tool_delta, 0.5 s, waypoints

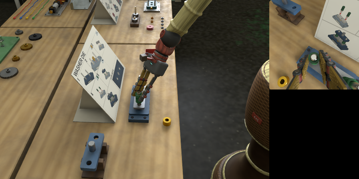R -3 766 883, -46 84 -29, -52 1 85, 29. Camera 874, -2 64 77, 100 3 0

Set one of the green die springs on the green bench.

R541492444500499499490
